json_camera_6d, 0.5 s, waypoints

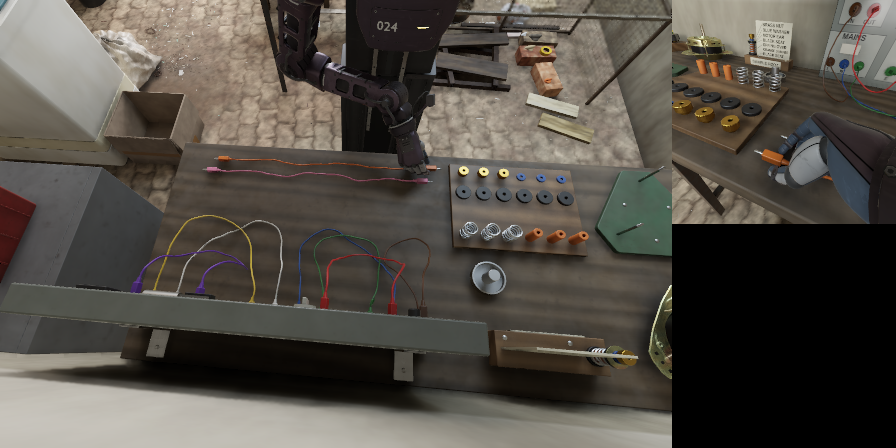R 240 -153 831, 59 32 74, -6 93 -36, 10, tips 12 24 105, 12 56 105, 6 37 62, -8 34 55, -18 33 50. Base. Camera 739, -3 -36 -93
{"arm": {"position": [0.240, -0.153, 0.831], "rotation": [0.804, -0.164, -0.571, -0.062, 0.933, -0.356], "gripper": 0.010, "thumb": [0.012, 0.024, 0.105], "index": [0.012, 0.056, 0.105], "middle": [0.006, 0.037, 0.062], "ring": [-0.008, 0.034, 0.055], "little": [-0.018, 0.033, 0.050]}, "base": [0.000, 0.000, 0.000]}

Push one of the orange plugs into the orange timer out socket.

{"arm": {"position": [0.241, -0.150, 0.836], "rotation": [0.807, -0.163, -0.567, -0.061, 0.933, -0.355], "gripper": 0.000, "thumb": [0.013, 0.033, 0.105], "index": [0.014, 0.047, 0.106], "middle": [0.006, 0.037, 0.062], "ring": [-0.008, 0.034, 0.054], "little": [-0.018, 0.033, 0.048]}, "base": [0.000, 0.000, 0.000]}
